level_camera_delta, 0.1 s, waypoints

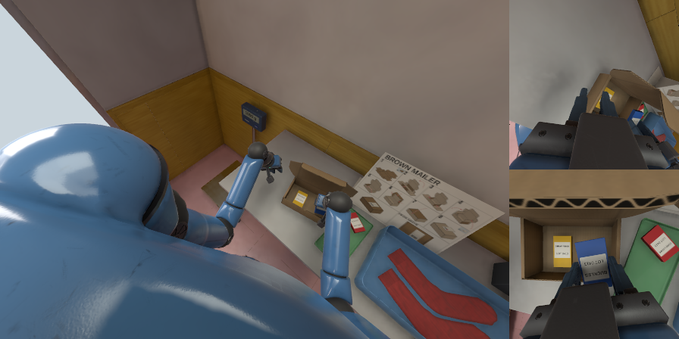R 317 736 316, 15 92 36, 93 -2 -35, 53. L 109 680 471, 44 87 23, 90 -41 -16, 26. Base. Camera 857, 0 82 57, 100 0 0

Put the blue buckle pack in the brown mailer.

R492531529498521503496 L500500500500500500500 B500500500
